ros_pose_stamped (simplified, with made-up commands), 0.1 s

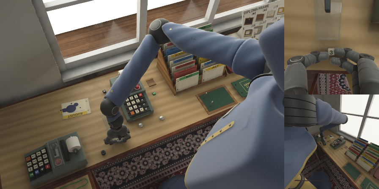R 577 72 13, 0 0 -100, -52 -86 0, 7, tips 0 -19 159, 15 15 161, -15 7 159. Base. Camera 177 454 1357, 30 -45 -84, -80 -60 3
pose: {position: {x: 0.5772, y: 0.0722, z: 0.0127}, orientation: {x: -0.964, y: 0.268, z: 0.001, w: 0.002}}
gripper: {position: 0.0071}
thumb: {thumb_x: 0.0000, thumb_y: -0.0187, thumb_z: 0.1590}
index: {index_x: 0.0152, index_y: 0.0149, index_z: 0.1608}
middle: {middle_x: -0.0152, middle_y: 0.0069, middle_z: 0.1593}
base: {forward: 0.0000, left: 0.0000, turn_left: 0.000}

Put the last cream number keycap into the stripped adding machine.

pose: {position: {x: 0.5771, y: 0.0717, z: 0.0231}, orientation: {x: -0.964, y: 0.268, z: 0.002, w: 0.002}}
gripper: {position: 0.0000}
thumb: {thumb_x: 0.0000, thumb_y: -0.0137, thumb_z: 0.1570}
index: {index_x: 0.0152, index_y: 0.0089, index_z: 0.1578}
middle: {middle_x: -0.0152, middle_y: 0.0055, middle_z: 0.1579}
